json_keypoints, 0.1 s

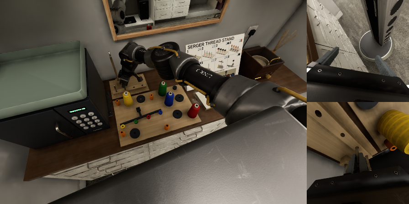R 698 -53 973, 18 29 -94, -85 52 0, 9. L 123 202 909, -9 -66 -75, -57 65 -51, 110. Base. Head -22 57. Camera 115 -26 1620, 50 -20 -84, -37 -93 0
{"right": {"points": [676.3, -87.8, 1086.2, 710.2, -60.5, 973.4, 685.3, -45.4, 973.3]}, "left": {"points": [133.4, 280.9, 998.9, 86.0, 243.5, 876.5, 160.2, 159.5, 942.4]}, "base": [0.0, 0.0, 0.000], "head": [-0.383, 0.997]}

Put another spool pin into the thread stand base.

{"right": {"points": [676.3, -87.6, 1097.0, 706.4, -58.0, 984.2, 689.3, -47.6, 984.2]}, "left": {"points": [133.2, 281.0, 999.0, 85.7, 243.6, 876.7, 159.9, 159.7, 942.6]}, "head": [-0.381, 0.997]}
